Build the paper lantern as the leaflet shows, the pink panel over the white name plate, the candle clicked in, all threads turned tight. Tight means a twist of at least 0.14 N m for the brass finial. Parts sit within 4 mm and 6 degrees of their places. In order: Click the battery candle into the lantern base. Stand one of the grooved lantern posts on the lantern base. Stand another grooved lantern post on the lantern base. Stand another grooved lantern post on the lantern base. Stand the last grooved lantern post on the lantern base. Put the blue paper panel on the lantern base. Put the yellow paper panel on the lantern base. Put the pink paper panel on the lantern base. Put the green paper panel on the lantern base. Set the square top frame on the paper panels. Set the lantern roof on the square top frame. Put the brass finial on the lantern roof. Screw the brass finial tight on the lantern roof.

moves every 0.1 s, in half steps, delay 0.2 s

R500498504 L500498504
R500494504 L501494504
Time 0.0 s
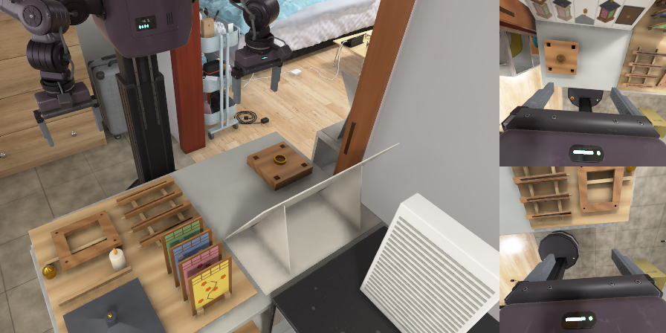C542 R398647435500600500418500442110e334555466 L511629462500600500418500442110e513547537

R499480503e505480496 L501482504e498486494
R501464502e507462495 L500466504e498468494
R501454504e507454497 L500454504e496460495
R500450504e504454500 L500448504e493460494
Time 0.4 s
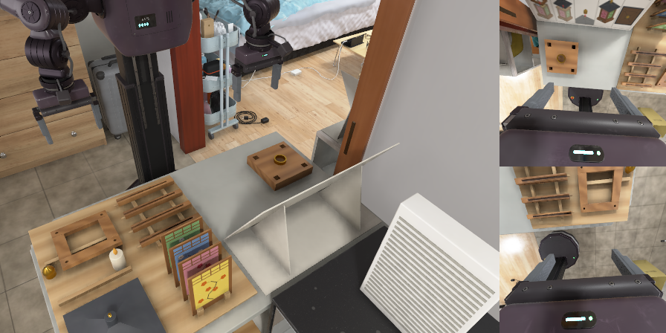C542 R398644434500600500418500442110e334554466 L511626461500600500418500442110e513546537

R500450504e504456499 L501452504e495460493
R500454504e506456498 L501456502e495460493
R499460503e507456495 L499460503e498464494
R501460502e507456495 L500460504e498462494
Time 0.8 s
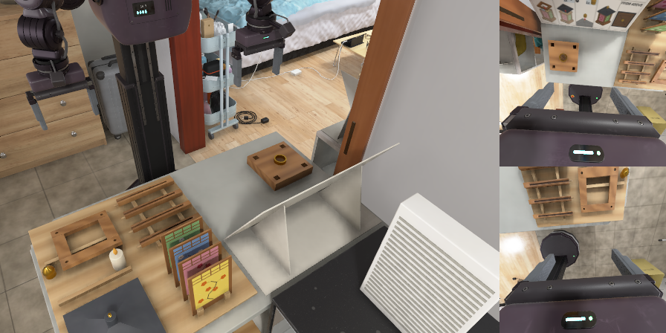C542 R398635435500600500418500442110e334544467 L511617462500600500418500442110e513536538

R501464504e506458493 L500466504e500464494
R500476504e506468493 L501478504e502474493
hold
hold
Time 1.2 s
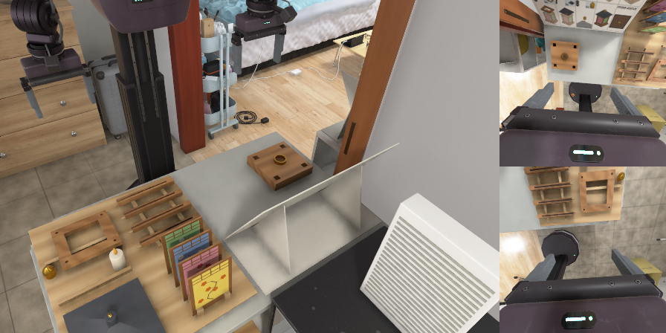C542 R398626434500600500418500442110e334535466 L511607461500600500418500442110e513527537

hold
hold
hold
B501499503
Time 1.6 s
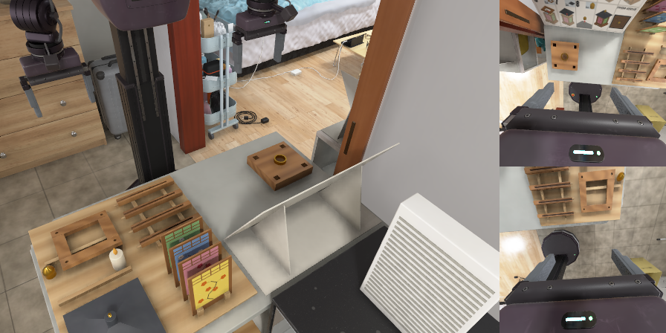C542 R398626434500600500418500442110e334533466 L511607461500600500418500442110e513525537

B505497513
B512494528
B518490543
B523488555
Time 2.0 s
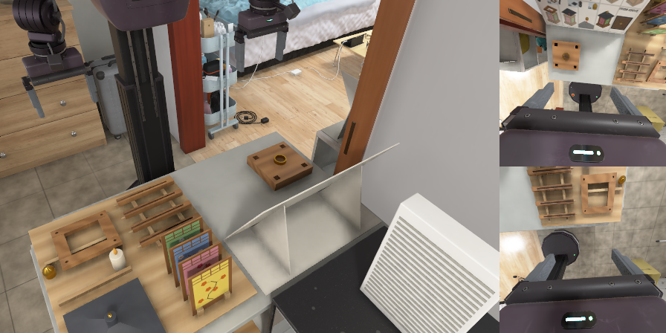C542 R399625434500600500419500441110e335533464 L512607463500600500419500441110e514525538

B527487563
B529486567
B528485568
B527486566
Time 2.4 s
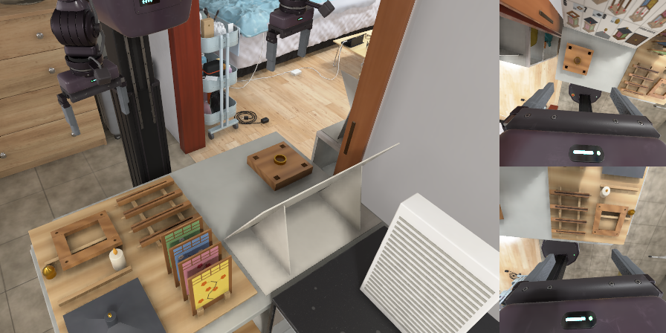C542 R426626420500600500432500427110e355533442 L532608469500600501432500427110e518526543

B524488559
L496496506 B520490548
B514492535
B508495521
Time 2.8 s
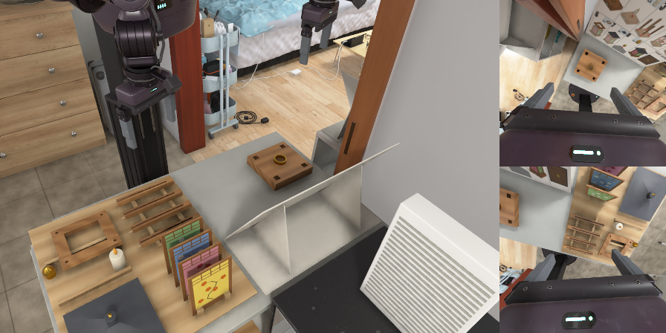C542 R456626413500600500447500415110e381533419 L550607481500600500447500415110e522525552

hold
hold
hold
hold
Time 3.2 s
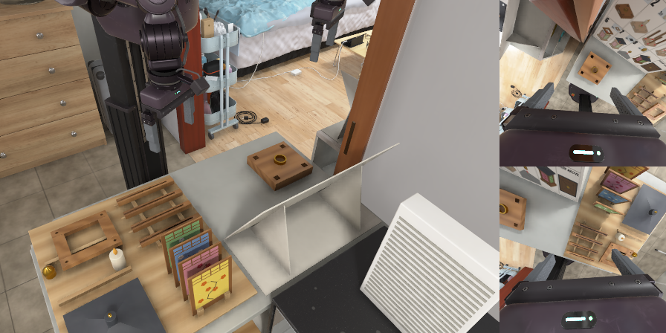C542 R464626411500600500452500412110e392533412 L554607485500600500451500413110e523525555

hold
hold
hold
hold
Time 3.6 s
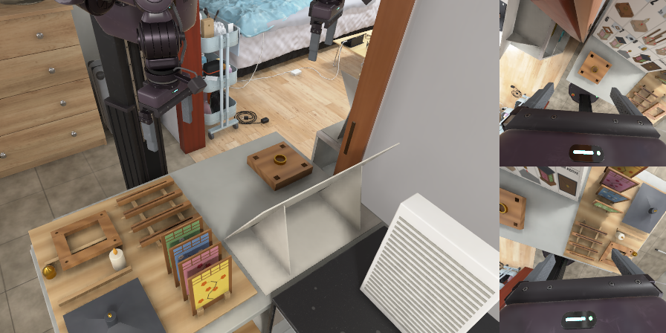C542 R464626412500600500452500413110e392533412 L554607485500600500451500413110e523525554

hold
R493504503500502500460 L492506514496506500500
R489512500500504500460 L492516524489516500500
R485518501500506500460 L489528538482526498500
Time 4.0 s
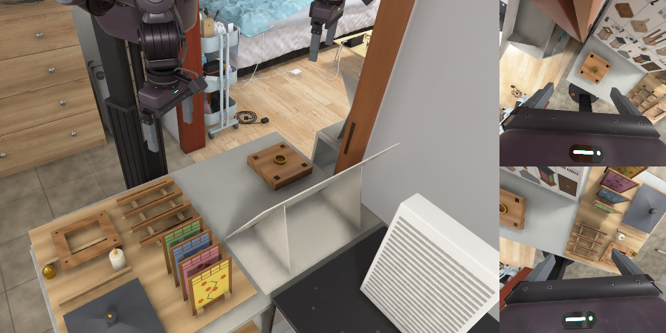C542 R463626411500600500451500413110e392533412 L553607485500600500451500413110e523525554

R482520503500506500460 L483538551477536496500
R477526500498508501471 L473548564470546494500
R473532497498510501500 L467554572465554492500
R466540496500512500500e483524494 L465556577463556486500e500576654
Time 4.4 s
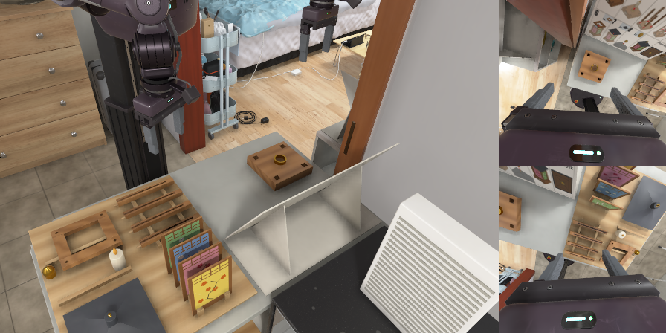C542 R460631411500600500448500415070e390537411 L551615494501599485432490428110e528528572

R461548493500512500500e481514501 L466558579463556482500e483588652
R459550492499514498500e482512503 L467558577462554480500e459592646
R456552491498516501500 L468556574464552477500
R456552491498516501500 L469548565467544476500
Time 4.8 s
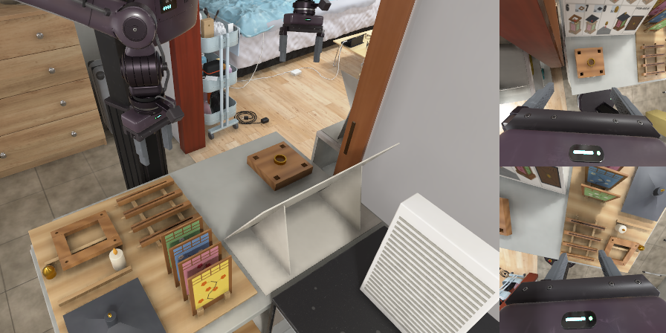C542 R453641409500600500440500420060e385542411 L543628511499591458407484467110e528543607

R456554491500516500500e479524501 L475540552473534478500e427596585
R458554490499514498500 L483528539481524484500
R458554490500514500500 L488518526488516490500
R458552490500514500500 L493508511
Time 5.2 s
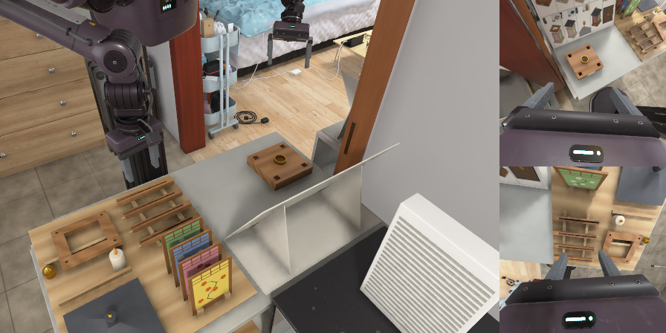C542 R445651407500600500431500427060e380546411 L538637522498580440400495497110e512565633

R460550491500514500500 L500504504499502498500
R467542491498512501500
R471536496498510501500
R474530499499510498500
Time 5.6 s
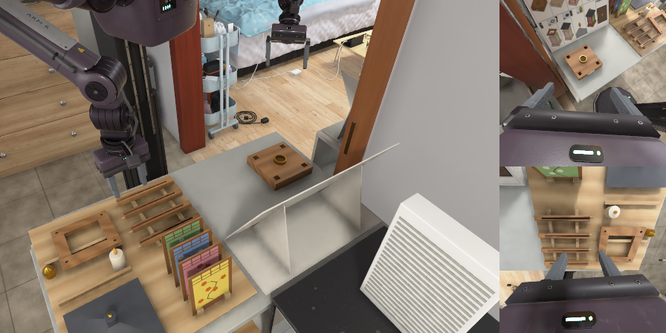C542 R435664405500600500423500436060e379546412 L537640526497576436400501505110e506571637

R478524498499508498500
R482518498500506500500
R487514500 L498498501
R494506500500502500500 L498498501
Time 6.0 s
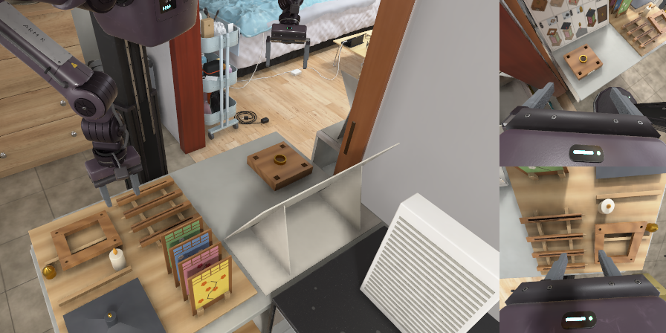C542 R430671404500600500419500441060e379547411 L537640526497576436400500505110e506571637

R497500499
hold
hold
hold
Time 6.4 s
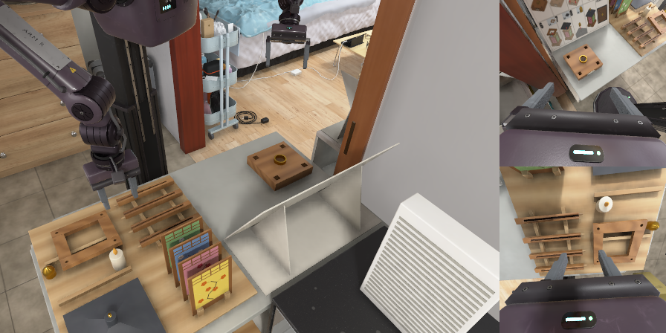C542 R429672403500600500418500442060e379548411 L537640526497577436400500505110e506571637

hold
R499498503 L497498503
R497498503
R497498503
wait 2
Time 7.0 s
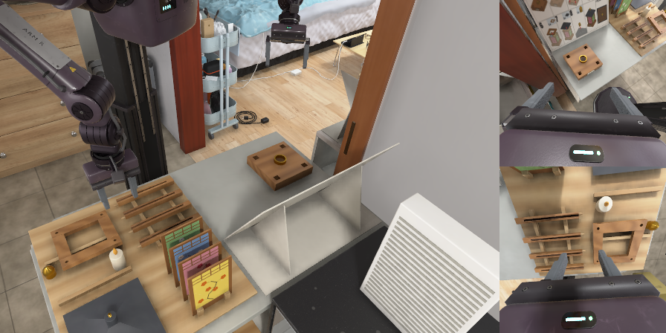C542 R429672404500600500418500442060e379548411 L536640526497576436400500505110e506571637

hold
Re487512500
Re482524503
Re480528503
Re480528503
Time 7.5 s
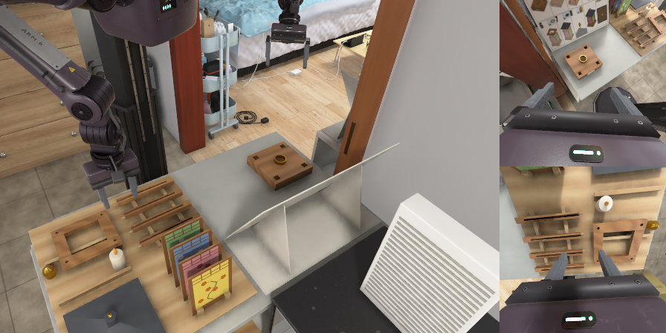C542 R429672404500600500418500442060e378549411 L537640526497576436400500505110e506571637

Re482526503 L499498503
Re484526502
Re486524503
Re491522504
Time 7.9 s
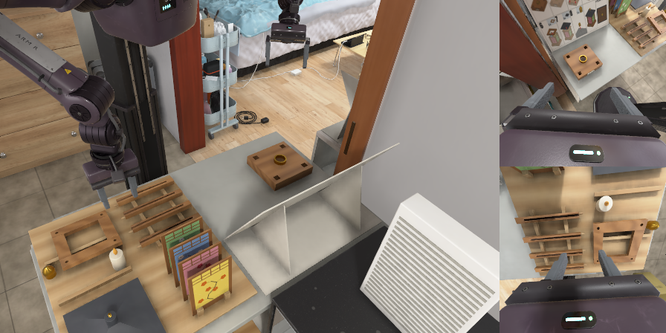C542 R429672404500600500418500442060e373554412 L536640526497576436400500505110e506571637

Re489520504
Re488520502
hold
Re494518502
